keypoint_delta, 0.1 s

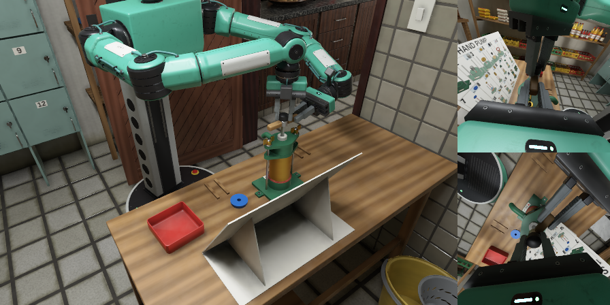R 152 487 852, 0 100 0, 99 0 -15, 29. L 192 506 878, -80 26 -54, -56 0 83, 17. Base. Camera 768, -2 59 81, 100 3 0

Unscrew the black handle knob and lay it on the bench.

R500500500511500478489500520 L500500500505501494495501507 B500500500
